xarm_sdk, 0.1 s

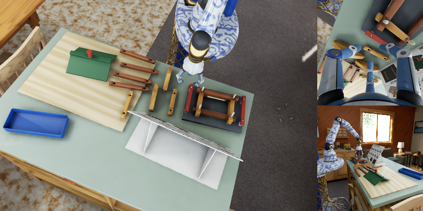R 425 -85 126, -3 0 -100, 99 -16 -3, 50, tips 0 -33 146, 29 17 147, -29 16 147. Base. Camera 1101 -265 1022, -51 5 -86, -3 100 7
arm.set_servo_cartesian([424.6, -84.5, 126.1, -178.3, 0.2, 80.9])
arm.set_gripper_position(300)
arm.move_thumb(0.0, -32.9, 146.5)
arm.move_index(28.7, 16.8, 146.7)
arm.move_middle(-28.5, 16.5, 146.7)
base.move(0.0, 0.0, 0.0)

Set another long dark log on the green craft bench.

arm.set_servo_cartesian([436.4, -32.1, 120.9, -178.0, -0.1, 80.5])
arm.set_gripper_position(301)
arm.move_thumb(0.0, -32.8, 146.1)
arm.move_index(28.9, 17.4, 146.8)
arm.move_middle(-28.5, 16.3, 146.7)
